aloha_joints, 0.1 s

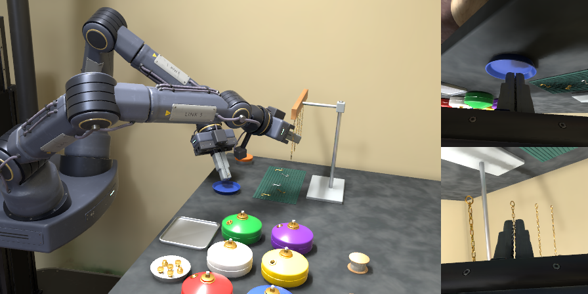R joints 15 51 48 76 -42 18 -14, 697 -5 146, 65 63 -44, -69 72 0, 3. L joints 117 -54 116 105 -91 -47 80, 527 -28 34, 42 -53 -74, 79 62 0, 1. Torso joints 323. Camera 676 -1136 501, -14 93 -33, 99 16 4
[2.041, -0.950, 2.027, 1.824, -1.587, -0.826, 1.400, 0.01, 0.268, 0.889, 0.842, 1.331, -0.725, 0.317, -0.250, 0.02, 0.323]

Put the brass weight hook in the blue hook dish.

[2.044, -0.954, 2.032, 1.827, -1.578, -0.823, 1.391, 0.00, 0.268, 0.889, 0.842, 1.331, -0.725, 0.317, -0.251, 0.04, 0.323]
